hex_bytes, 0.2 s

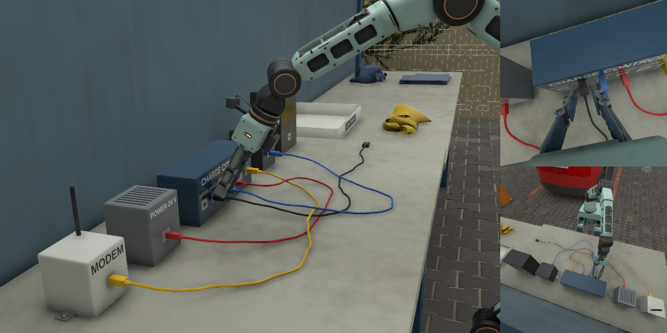R -67 408 1140, -46 87 19, 37 0 93, 33. Base. Camera 1345, -1 31 95, 100 4 0

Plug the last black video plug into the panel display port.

7B19176967DE80483EC33800800800
